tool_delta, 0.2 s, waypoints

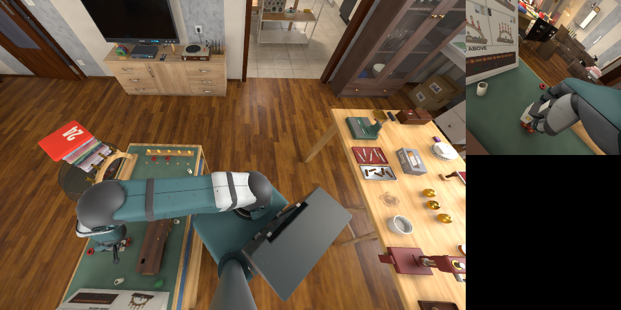R -543 837 -11, 0 100 -7, -99 -1 -12, 25, tips 15 26 124, 23 66 125, 6 67 125. Base. Camera 1711, 0 87 50, 100 0 0

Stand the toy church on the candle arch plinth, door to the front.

R476447495501500505485t501513497i499493498m500494498 B500500500
